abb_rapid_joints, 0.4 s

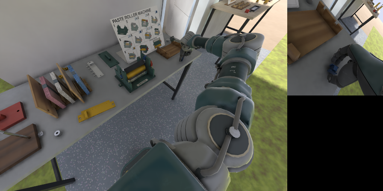R joints 98 79 -124 59 -111 47 -113, 457 -727 26, -1 0 -100, 34 -94 0, 35, tips 15 22 124, 24 72 126, 6 72 126, -10 40 66, -22 39 60. Torso joints 637. Base. Head -39 57. Camera 105 -48 547, 43 -35 -84, -63 -77 0
MoveAbsJ [97.6,79.2,-124.2,59.4,-111.4,47.2,-112.6], vmax, fine, tool0;
g_MoveTo 34.6;
Set_thumb [15.2,22.1,124.3];
Set_index [23.9,71.5,125.6];
Set_middle [6.5,72.0,125.6];
Set_ring [-9.7,40.2,65.6];
Set_little [-21.6,38.9,59.7];
Set_torso [636.8];
Set_base [0.0,0.0,0.0];
Set_head [-39.3,56.6];

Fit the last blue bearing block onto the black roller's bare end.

MoveAbsJ [97.6,79.4,-124.3,59.8,-111.6,47.2,-112.3], vmax, fine, tool0;
g_MoveTo 26.8;
Set_thumb [15.2,27.1,124.3];
Set_index [23.9,65.5,125.6];
Set_middle [6.5,65.9,125.6];
Set_ring [-9.8,39.8,66.1];
Set_little [-21.6,39.3,59.6];
Set_base [0.0,0.1,0.0];
